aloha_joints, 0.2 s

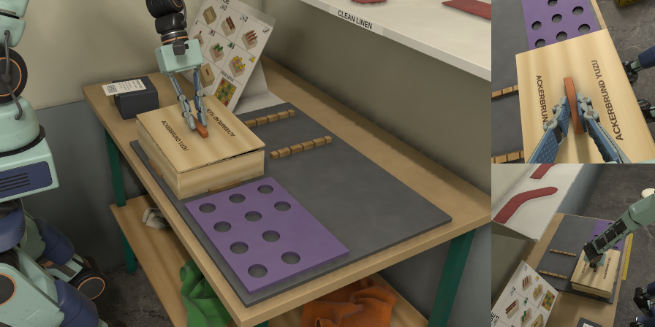R joints -27 27 -10 118 -30 46 131, 444 7 119, 4 -44 -90, -100 0 -4, 15. Torso joints 371. Base. Camera 27 -1028 700, 40 74 -54, 88 -47 0
[-0.463, 0.467, -0.177, 2.053, -0.524, 0.804, 2.284, 0.11, 0.371, 0.000, 0.000, 0.000]

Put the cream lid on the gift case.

[-0.468, 0.471, -0.183, 2.057, -0.535, 0.797, 2.297, 0.05, 0.371, 0.000, 0.000, 0.000]
